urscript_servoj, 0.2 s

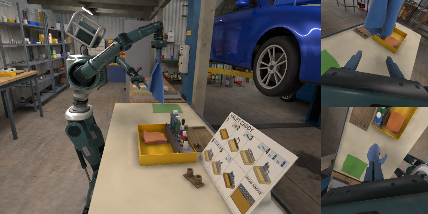R joints 130 4 -109 44 122 -108 89, 532 -80 485, 8 -9 -99, -78 -62 -1, 3. L joints 113 62 -125 129 -113 10 -156, 435 88 249, 44 -77 -46, -86 -50 1, 70. Torso joints 463. Base. Camera 306 -1448 588, 17 93 -31, 99 -16 4
servoj([2.2725, 0.0617, -1.9027, 0.7640, 2.1301, -1.8912, 1.5567]) # right
rq_move(248) # right
servoj([1.9646, 1.0888, -2.1886, 2.2583, -1.9755, 0.1704, -2.7257]) # left
rq_move(92) # left
set_torso([0.463])
set_base([0.000, 0.000, 0.0000])

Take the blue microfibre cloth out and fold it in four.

servoj([2.2706, 0.0768, -1.9104, 0.8038, 2.1356, -1.8687, 1.5746]) # right
rq_move(255) # right
servoj([1.9178, 1.0936, -2.1617, 2.2541, -2.0181, 0.1732, -2.7078]) # left
set_torso([0.488])
set_base([0.000, 0.000, 0.0001])
